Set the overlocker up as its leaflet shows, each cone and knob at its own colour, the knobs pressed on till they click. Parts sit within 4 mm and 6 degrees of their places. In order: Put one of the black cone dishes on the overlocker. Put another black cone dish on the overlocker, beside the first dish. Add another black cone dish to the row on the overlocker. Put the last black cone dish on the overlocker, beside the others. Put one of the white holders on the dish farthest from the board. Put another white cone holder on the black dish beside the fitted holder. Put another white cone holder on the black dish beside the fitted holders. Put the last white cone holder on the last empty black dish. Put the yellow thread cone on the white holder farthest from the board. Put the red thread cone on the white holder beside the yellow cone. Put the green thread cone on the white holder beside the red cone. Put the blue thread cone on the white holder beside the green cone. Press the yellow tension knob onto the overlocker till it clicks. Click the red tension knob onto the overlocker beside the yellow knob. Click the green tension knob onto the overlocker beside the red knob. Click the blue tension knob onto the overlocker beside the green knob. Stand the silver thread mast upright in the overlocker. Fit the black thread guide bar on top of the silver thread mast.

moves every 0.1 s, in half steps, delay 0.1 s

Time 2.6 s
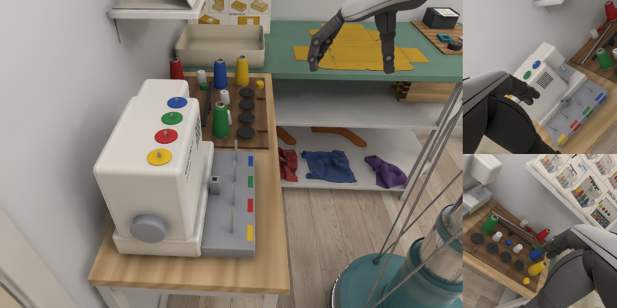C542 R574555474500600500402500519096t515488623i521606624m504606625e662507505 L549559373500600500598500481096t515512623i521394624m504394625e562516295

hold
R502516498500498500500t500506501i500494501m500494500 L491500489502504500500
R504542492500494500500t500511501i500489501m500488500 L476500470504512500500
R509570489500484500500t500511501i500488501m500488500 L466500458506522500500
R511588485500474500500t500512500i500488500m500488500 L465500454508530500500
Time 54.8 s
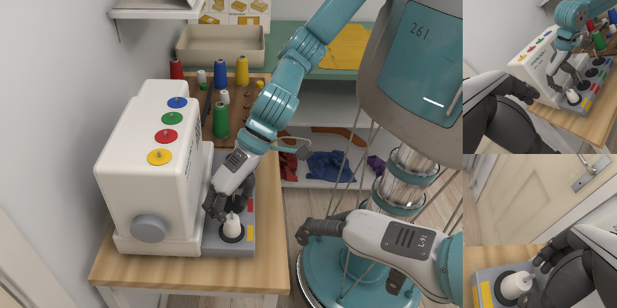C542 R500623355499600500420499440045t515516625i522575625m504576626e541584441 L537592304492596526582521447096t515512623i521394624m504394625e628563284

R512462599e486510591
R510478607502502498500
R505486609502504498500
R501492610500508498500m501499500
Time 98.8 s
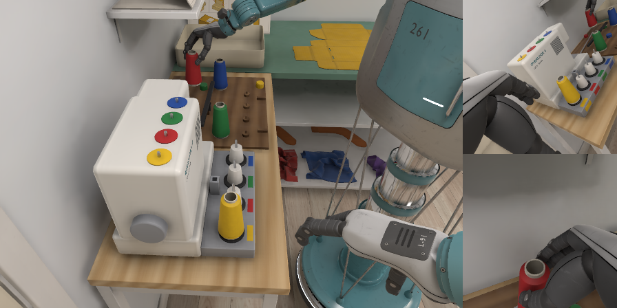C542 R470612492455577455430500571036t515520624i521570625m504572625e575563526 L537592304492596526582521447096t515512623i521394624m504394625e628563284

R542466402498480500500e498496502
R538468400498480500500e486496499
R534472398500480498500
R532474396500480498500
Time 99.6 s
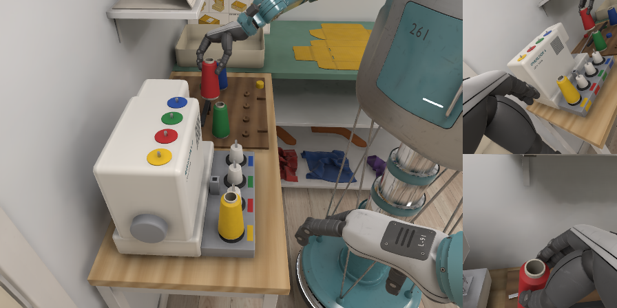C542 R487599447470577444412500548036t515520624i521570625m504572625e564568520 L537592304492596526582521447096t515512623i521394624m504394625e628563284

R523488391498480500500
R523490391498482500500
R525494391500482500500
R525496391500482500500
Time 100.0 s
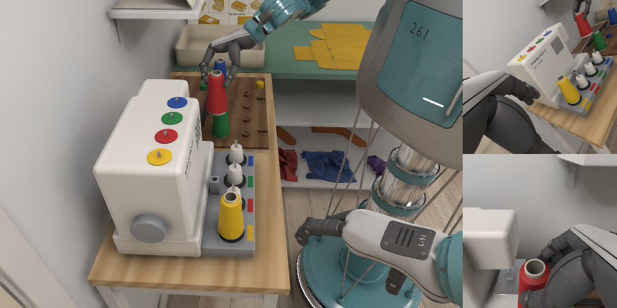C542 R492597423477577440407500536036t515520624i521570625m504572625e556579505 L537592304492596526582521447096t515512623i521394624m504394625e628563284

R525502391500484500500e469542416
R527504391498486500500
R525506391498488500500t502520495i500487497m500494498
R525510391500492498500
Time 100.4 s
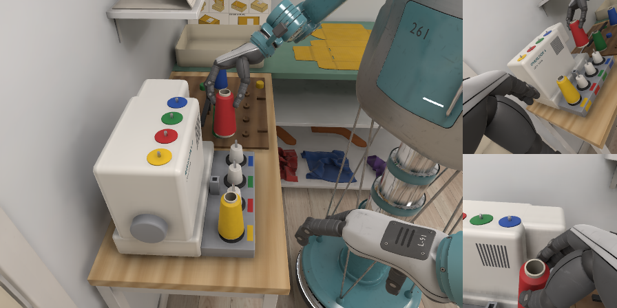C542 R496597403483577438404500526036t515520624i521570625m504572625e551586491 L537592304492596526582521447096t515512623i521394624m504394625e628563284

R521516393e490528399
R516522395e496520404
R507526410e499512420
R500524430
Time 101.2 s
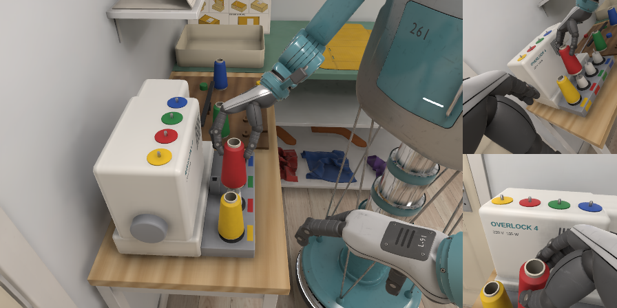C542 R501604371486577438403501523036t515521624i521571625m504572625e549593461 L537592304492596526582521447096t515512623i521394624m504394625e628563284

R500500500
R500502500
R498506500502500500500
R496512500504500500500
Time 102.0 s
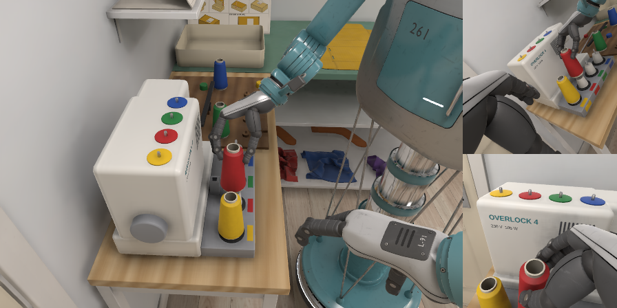C542 R500608371486578439403500523036t515521624i521571625m504572625e550593461 L537592304492596526582521447096t515512623i521394624m504394625e628563284

R500542500
R502548500
R500550502e509506509
R500542502
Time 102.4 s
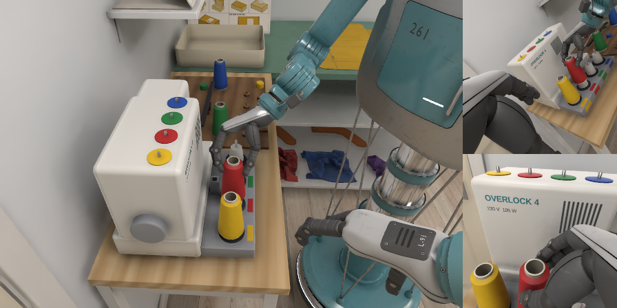C542 R501617370486578439403500523036t515521624i521571625m504572625e553595462 L537592304492596526582521447096t515512623i521394624m504394625e628563284

R500528502
R502514498
hold
R500502500
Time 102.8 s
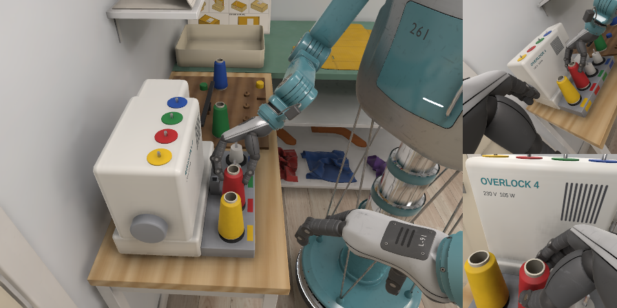C542 R501623371486578439403500523036t515521624i521571625m504572625e554596463 L537592304492596526582521447096t515512623i521394624m504394625e628563284

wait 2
R500500500t501510498i500493498m500497499
Rt499500500i499500500m500500501
R500498500t500499500i500501500m500501500
Rt500499500i500502500m500502500
R498496500t500499500i500502500m500502500
R500492502t500498500i500503500m500503500
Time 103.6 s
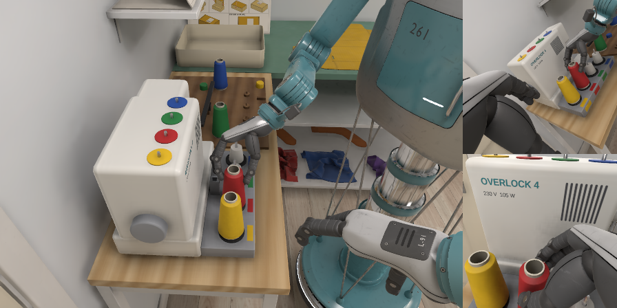C542 R501622371486578439403500523040t516518624i521573626m504574625e554596463 L537592304492596526582521447096t515512623i521394624m504394625e628563284

R501478516t500492500i500509500m500508500
R504468534504498498500t500494500m500507500
R504472564512496499500
R505482588520496497500e484478571
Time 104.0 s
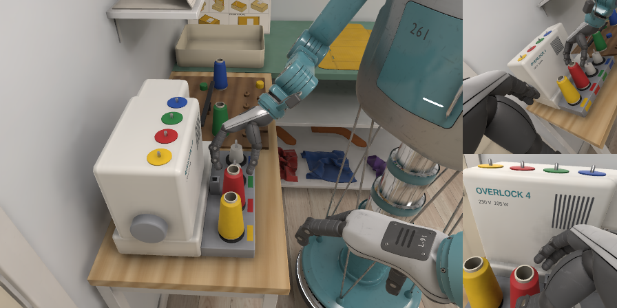C542 R501617376487580441402500522054t515512624i521581626m504581625e553595466 L537592304492596526582521447096t515512623i521394624m504394625e628563284

R502492600526494496500e481472577
R498498602528492496500e481466575
R492502600532492494500e482464571
R484502597532492494500e480458563
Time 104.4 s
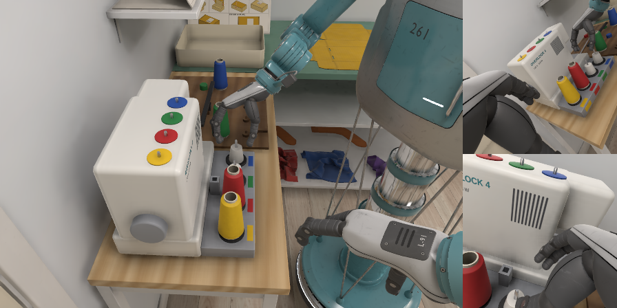C542 R501616397491589456402499517055t515512624i521582626m504582625e550590482 L537592304492596526582521447096t515512623i521394624m504394625e628563284

R476504597532492494500
R472506596532492496500
R470506596532492496500
R468508596532492496500
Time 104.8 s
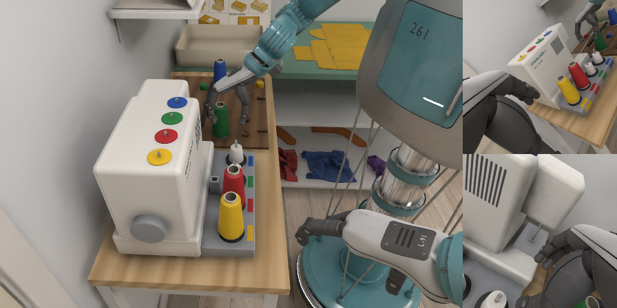C542 R497618419496597478401499511055t515512624i521582626m504582625e547581495 L537592304492596526582521447096t515512623i521394624m504394625e628563284

R472510596530492496500
R480510595526494496500e499450552
R489512583518496497500
R492512564
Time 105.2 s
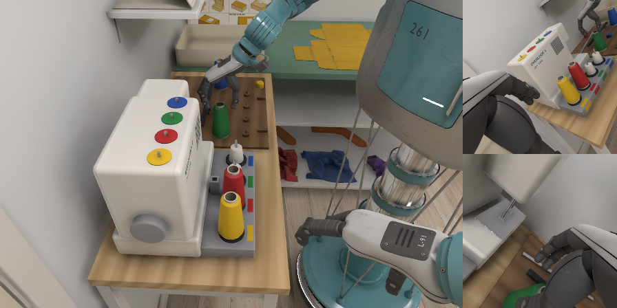C542 R492620440500600498400500506055t515512624i521582626m504582625e546571505 L537592304492596526582521447096t515512623i521394624m504394625e628563284

R498510536
R499504512502500500500
R500500500
hold
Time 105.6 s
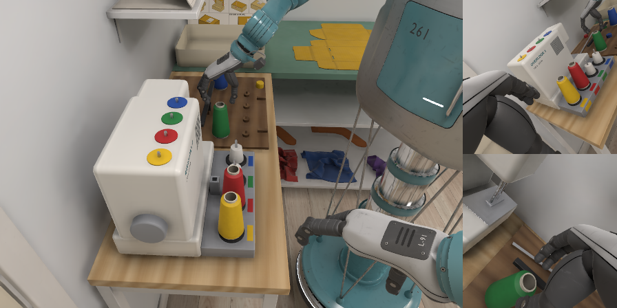C542 R491621446500600501400500505055t515512624i521582626m504582625e548566511 L537592304492596526582521447096t515512623i521394624m504394625e628563284

hold
R500526500t500506500i500495500m500495500
R500550498
R502552498t500506500i500495500m500495500
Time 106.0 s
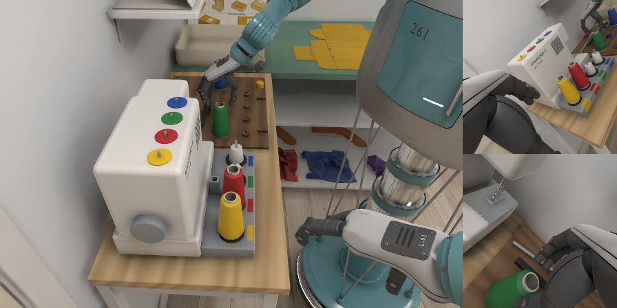C542 R491625446500600501400500505050t515515624i521580626m504580625e548567510 L537592304492596526582521447096t515512623i521394624m504394625e628563284

R502538500t500504500i500495500m500495500
R500522502t500504500i500495500m500495500
Rt500504500i500494500m500495500
Rt499504500i500494500m500495500
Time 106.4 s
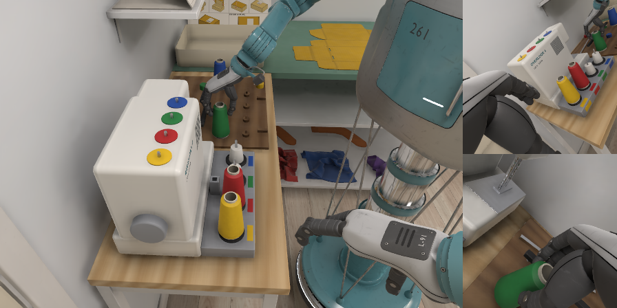C542 R491632446500600501400500505039t516519625i521573626m504573625e550571509 L537592304492596526582521447096t515512623i521394624m504394625e628563284

R500500498t500501500i500499500m500499500
Rt500508499i499495499m500498499
R502496498t501516496i499491497m500496498
R505476486500498500500t502521495i499488497m500494498
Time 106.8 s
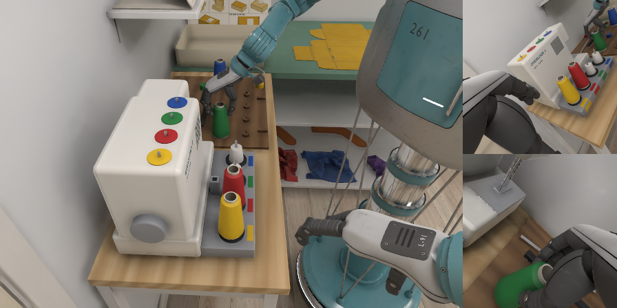C542 R491631446500600501400500505036t515521625i521571625m504572625e550571509 L537592304492596526582521447096t515512623i521394624m504394625e628563284

R506450470500492500500
R513432449500482500500t502520495i500486497m501492498
R518426433500472500500
R519426423500466498500e466494472
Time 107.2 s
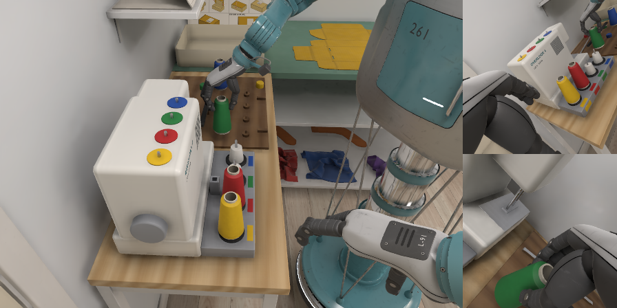C542 R493621438500600501400500496035t515522624i521571625m504572625e547570507 L537592304492596526582521447096t515512623i521394624m504394625e628563284

R519430421500464498500e462494466
R517436421500464500500
R515444419500464500500
R513456411498464500500
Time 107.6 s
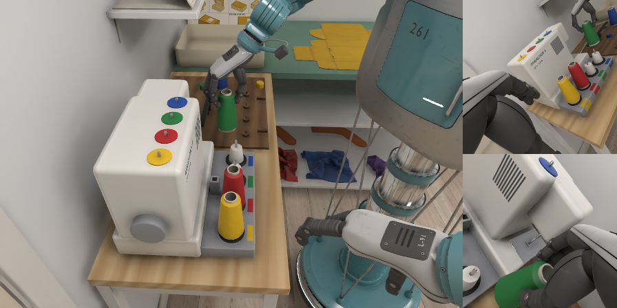C542 R497607421500600501404500471035t515522624i522571625m504572625e540570500 L537592304492596526582521447096t515512623i521394624m504394625e628563284

R512472403498464500500
R514488397500466500500
R514498397500468500500
R515508411498478500500
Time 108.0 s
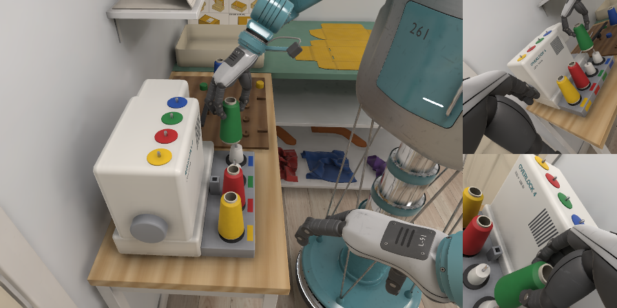C542 R500602401500600501415500447035t515522624i522571625m504572625e533573485 L537592304492596526582521447096t515512623i521394624m504394625e628563284

R512516431498488500500
R506512462500494500500
R503504488
R500500500
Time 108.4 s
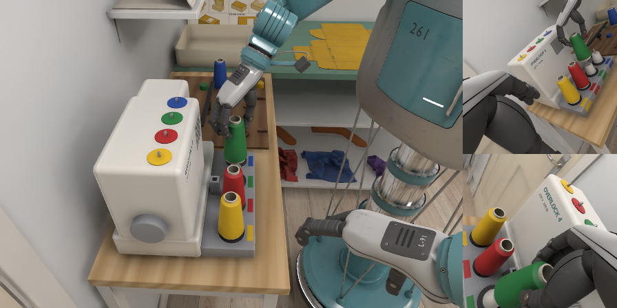C542 R502604388500600501420501440035t516522624i522571625m504572625e531575473 L537592304492596526582521447096t515512623i521394624m504394625e628563284

hold
hold
R500504500
R500510500498500502500
R500514500
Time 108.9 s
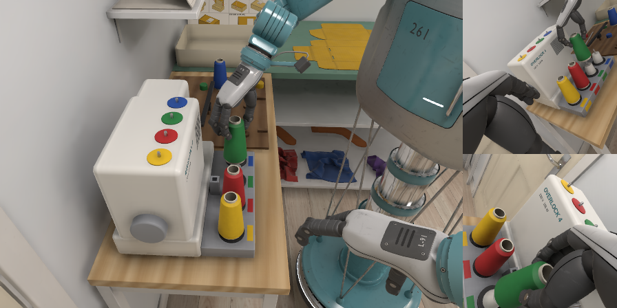C542 R502605388500600501420500440035t516522624i522571625m504572625e532576473 L537592304492596526582521447096t515512623i521394624m504394625e628563284

R500516502
R500524500
R500532500
R502540500e508508504
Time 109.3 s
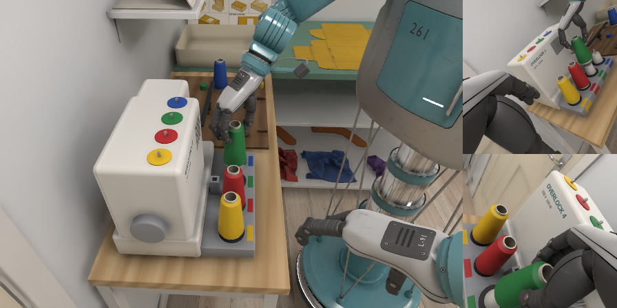C542 R502608389499600500420499440035t516522624i522571625m504572625e533577474 L537592304492596526582521447096t515512623i521394624m504394625e628563284

R502546500
R500550500
R500548500
R500534500
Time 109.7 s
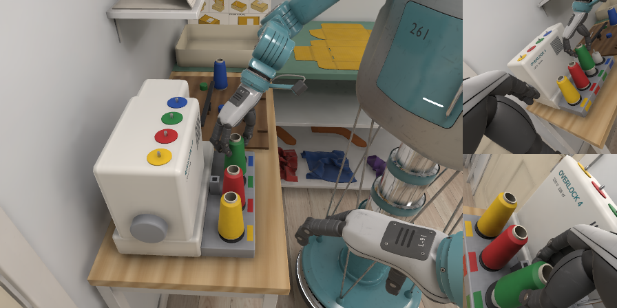C542 R502619388499600500420500440035t516522624i522571625m504572625e536580475 L537592304492596526582521447096t515512623i521394624m504394625e628563284

R500520500
R500508500
hold
hold
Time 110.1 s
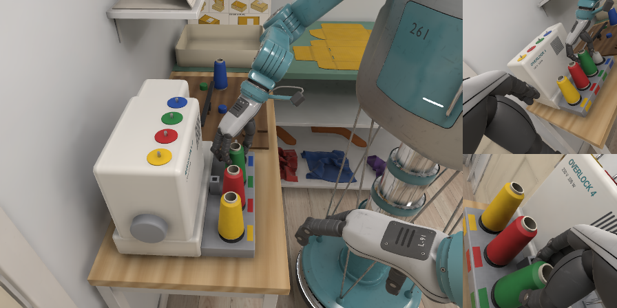C542 R502623388499600500420499440035t516522624i522571625m504572625e537581475 L537592304492596526582521447096t515512623i521394624m504394625e628563284

Rt501510498i499493499m500496499
Rt500499500i500499500m500499500
R500498500i500501500m500501500
Rt500499500i500502500m500502500
R500496500t500499500i500502500m500503500
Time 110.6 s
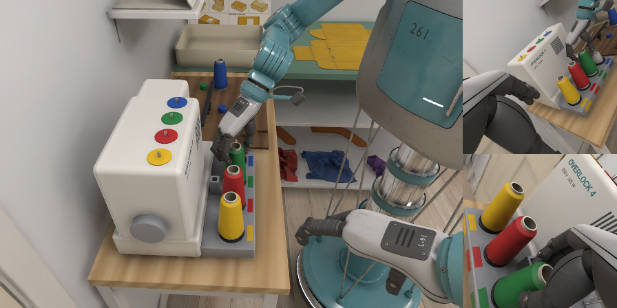C542 R502622389499600500420499440038t515519624i522572626m504573626e537581475 L537592304492596526582521447096t515512623i521394624m504394625e628563284

R500492500t500498500i500503500m500503500
R500468502t500492500i500508500m500508500
R497444510500502500500t500493500i500508500
R496440540500508500500
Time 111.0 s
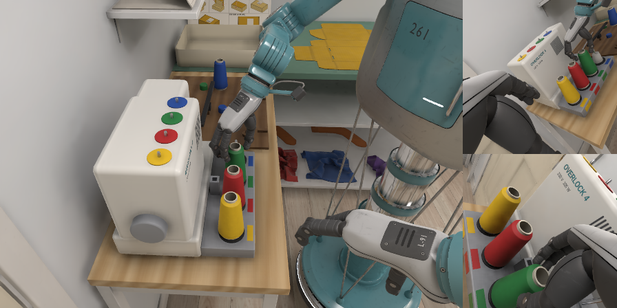C542 R502616389499600500420499440052t515513624i522580626m504580626e535579476 L537592304492596526582521447096t515512623i521394624m504394625e628563284

R496456572502514498500i499502500
R494488594502518498500e511478577
R494518602500522500500e525480586
R494534604500526500500e535482586
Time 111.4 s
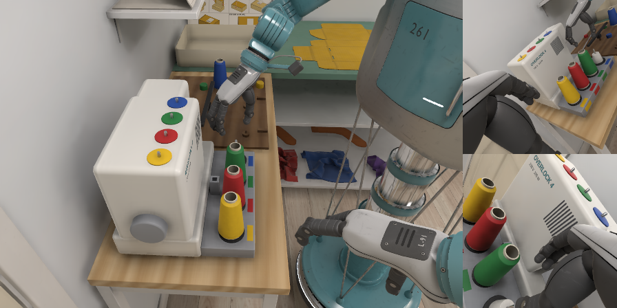C542 R501612407499600500413499451055t515512624i521582626m504582626e537575490 L537592304492596526582521447096t515512623i521394624m504394625e628563284

R494536604500528500500e537478580
R496532606500528500500
R498526606500528500500
R497518608502530500500
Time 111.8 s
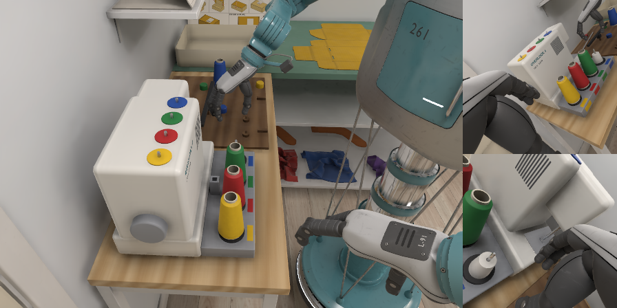C542 R500618427499600500405499467055t515511624i521582626m504582626e544571503 L537592304492596526582521447096t515512623i521394624m504394625e628563284

R497512608502532498500
R495506608500532498500
R495500610500532500500
R495496610502530500500
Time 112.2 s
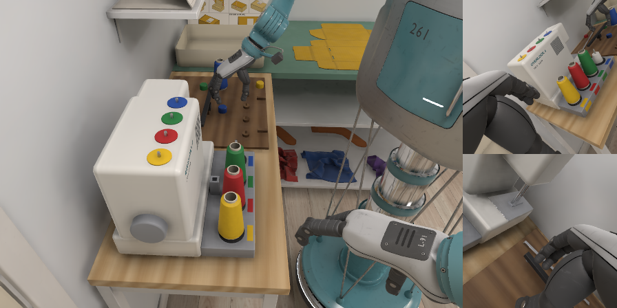C542 R499621450500600500401500490055t515511624i521582626m504582626e550559518 L537592304492596526582521447096t515512623i521394624m504394625e628563284

R493494610502530500500
R489492608500530500500
R485490607500530500500
R481492607500530498500
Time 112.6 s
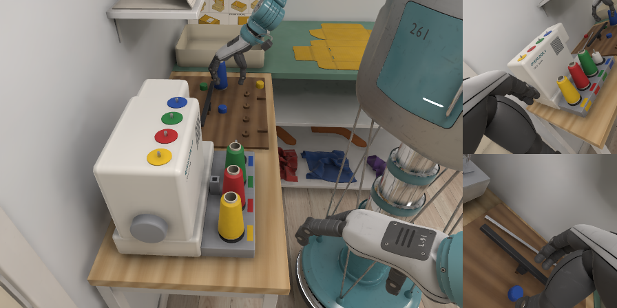C542 R497619475500600500401500514055t515511624i521582626m504582626e553532526 L537592304492596526582521447096t515512623i521394624m504394625e628563284

R473494607500528498500
R467496606500526500500
R464500604502524500500
R468506604502520500500
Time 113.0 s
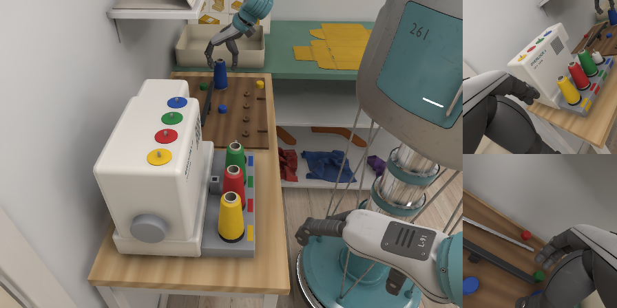C542 R491618498501600500406500533055t515511624i521582626m504582626e553520526 L537592304492596526582521447096t515512623i521394624m504394625e628563284

R474512601500514500500
R491514590
R506514570502502500500
R510508539
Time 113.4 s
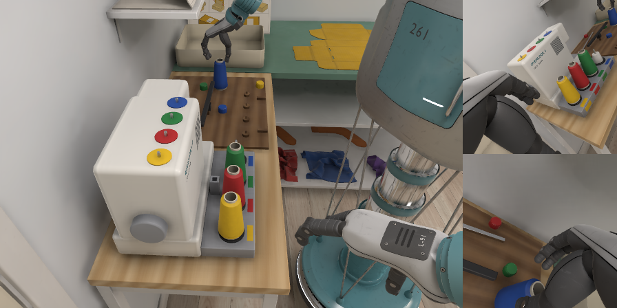C542 R488621515501600500408501539055t515511624i521582626m504582626e553517525 L537592304492596526582521447096t515512623i521394624m504394625e628563284

R505504512
hold
hold
hold
R500526498t500506500i500495500m500495500
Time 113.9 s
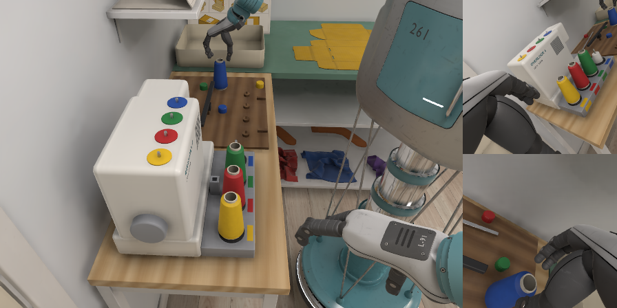C542 R489622518501600501408500539055t515511624i521582626m504582626e554517525 L537592304492596526582521447096t515512623i521394624m504394625e628563284

R502548498
R502552500i500495500m500495500
R500538502t500504500i500494500m500494500
R500520500t500504500i500494500m500495500
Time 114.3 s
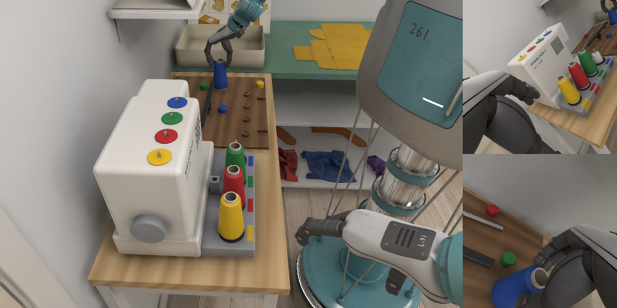C542 R489629518501600501408500539046t516517624i521577626m504577626e553524526 L537592304492596526582521447096t515512623i521394624m504394625e628563284

R500508498t500504500i500494500m500494500
Rt499500500i500498500m500494500
Rt500503499i500496499m500499499
Rt501511498i500492498m500498499
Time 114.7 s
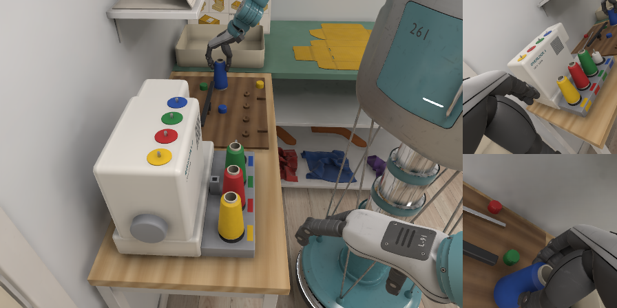C542 R489632518501600501408500539039t515518625i521572626m504571626e554527527 L537592304492596526582521447096t515512623i521394624m504394625e628563284

R504498496t501516497i500491498m500497498
R511482481
R520464461500498500500i500490498m500495499
R534458438500486500500
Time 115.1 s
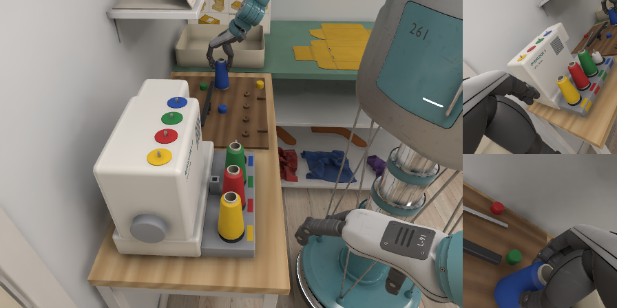C542 R491629515501600501408500539036t515520624i521571625m504571625e554526527 L537592304492596526582521447096t515512623i521394624m504394625e628563284

R543460418500472500500t501515497
R544464410500466500500t502518496i499488497
R540470410498464500500t502520496i499487497m500494498
R535474414498464498500
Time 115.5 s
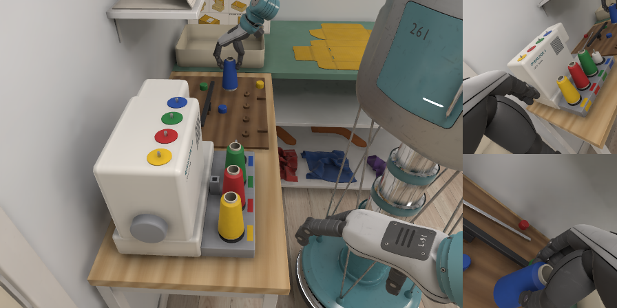C542 R499621498500600501402500521036t515520624i521571625m504571625e554517526 L537592304492596526582521447096t515512623i521394624m504394625e628563284

R531478416500462498500
R527480417500462500500
R523482417498464500500
R517484417498464500500
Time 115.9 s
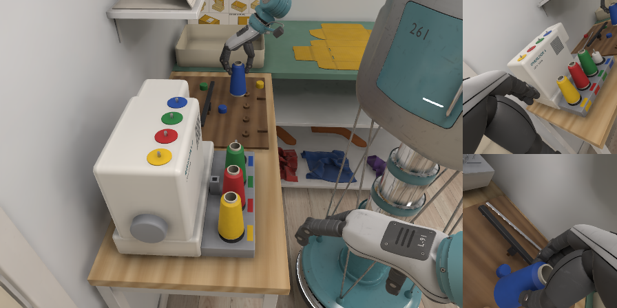C542 R506616478500600501400500490035t515520624i521571626m504571625e554515525 L537592304492596526582521447096t515512623i521394624m504394625e628563284

R513488415500464500500
R509490410500464500500
R504492408498464498500
R498492404498462498500
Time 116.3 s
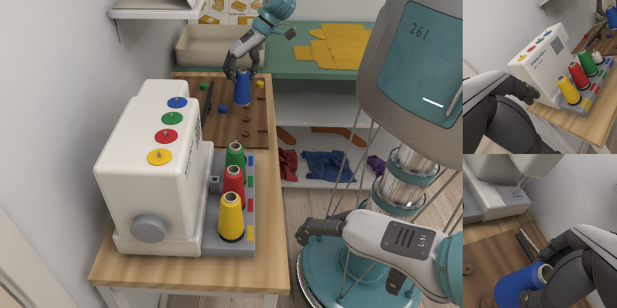C542 R508614462500600501405500468035t515520624i521571626m504571625e553522526 L537592304492596526582521447096t515512623i521394624m504394625e628563284

R492492401500464500500
R486490399500466502500
R482486395500470502500
R478474394500482500500
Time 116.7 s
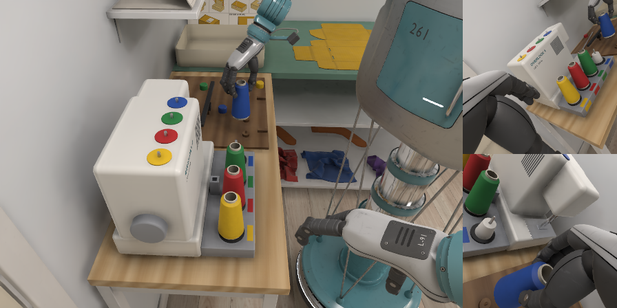C542 R506612441500600501416500445035t515520624i521571626m504571625e553548523 L537592304492596526582521447096t515512623i521394624m504394625e628563284

R480462395498492500500
R486456397
R494458403
R501478416
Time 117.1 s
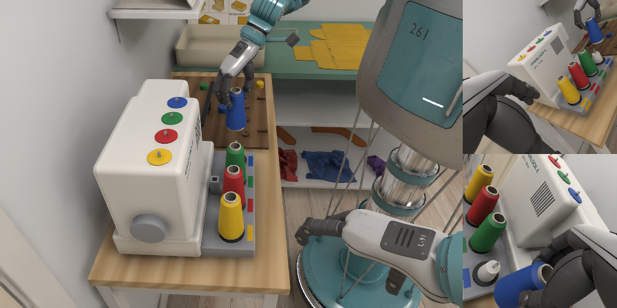C542 R502605419500600500420500440035t515520624i521571626m504571625e544569505 L537592304492596526582521447096t515512623i521394624m504394625e628563284

R504502432
R504510460
R501504486
hold
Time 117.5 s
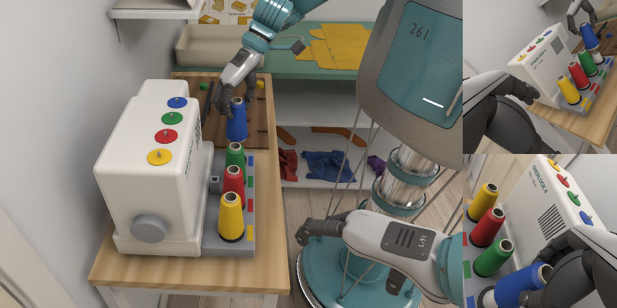C542 R503604407500600500420500440035t515520624i521571626m504571625e539576490 L537592304492596526582521447096t515512623i521394624m504394625e628563284

hold
hold
R500504502502500502500
R498510502
R498514500
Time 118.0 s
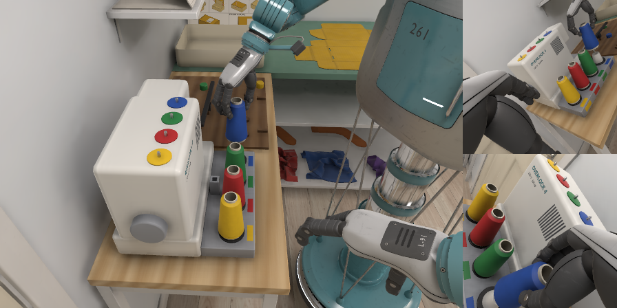C542 R503604407499600501420500440035t515520624i521571626m504571625e539576491 L537592304492596526582521447096t515512623i521394624m504394625e628563284

R500516500
R500524500
R500532500
R500540500
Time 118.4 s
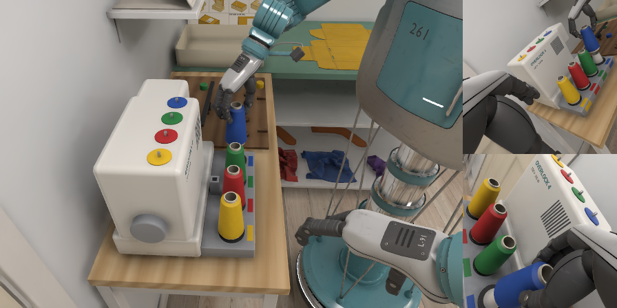C542 R502608408499600501420500440035t515520624i521571626m504571625e540577491 L537592304492596526582521447096t515512623i521394624m504394625e628563284

R502546500
R502550500
R500548500
R500534500
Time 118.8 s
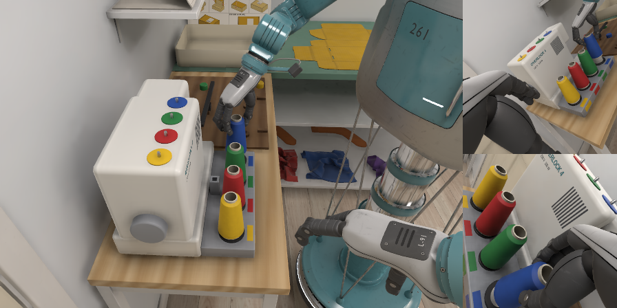C542 R503619408499600501420500440035t515520624i521571626m504571625e544581491 L537592304492596526582521447096t515512623i521394624m504394625e628563284

R500520500
R500508500
hold
hold
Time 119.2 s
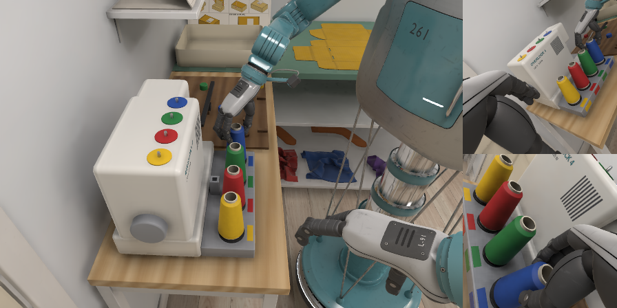C542 R503623407499600501420500440035t515520624i521571626m504571625e545581491 L537592304492596526582521447096t515512623i521394624m504394625e628563284

Rt501510498i500493498m501497499
Rt499500500i500499500m500499500
R500498500t500499500i500501500m500501500
Rt500499500i500502500m500502500
R500496500t500499500i500502500m500503500
R500490500t500498500i500503500m500503500e494490504
R500464502t500495500i500506500m500506500
R504440508t500496500
